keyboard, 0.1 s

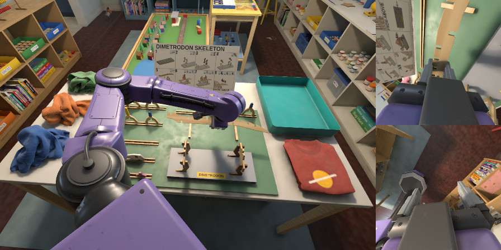R 654 297 -247, 0 100 0, 68 0 -74, 94. L 106 552 479, -9 87 48, -6 48 -88, 29. Base. Head 47 50. Camera 676, 0 77 64, 100 0 0

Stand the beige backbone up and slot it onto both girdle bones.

L> d1 r7 s7 i4 x10
